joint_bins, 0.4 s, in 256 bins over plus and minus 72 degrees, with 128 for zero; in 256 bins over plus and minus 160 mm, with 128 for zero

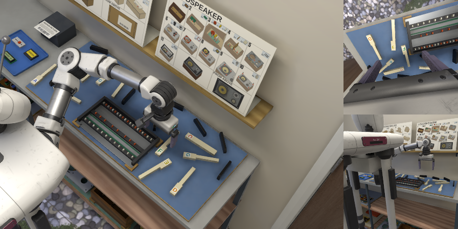R joints -30 111 69 110 63 101 94, 601 -208 185, 0 0 -100, 0 100 0, 110. Torso joints 504. Base. Camera -78 -715 1480, 48 33 -81, 65 -76 7

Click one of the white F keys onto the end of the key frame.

128 128 128 128 128 128 128 255 100 128 128 128
